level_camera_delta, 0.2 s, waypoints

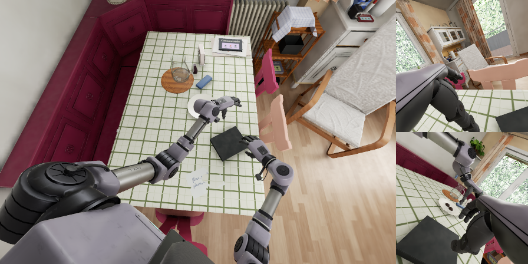R 251 724 194, -19 91 36, -42 -41 81, 52, tips 15 14 125, 24 80 126, 5 81 126, -14 81 122, -35 81 109. L 196 714 409, 45 89 5, -74 40 -54, 96, tips 15 12 123, 26 -105 124, 5 -106 125, -16 -106 122, -40 -102 103. Base. Head 37 69. Camera 1218, 0 93 36, 100 0 0

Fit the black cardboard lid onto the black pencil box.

R500520500500500500501t500500500i500500500m500500500r500500500l500500500 L500520500i500500500m500500500 B500500500
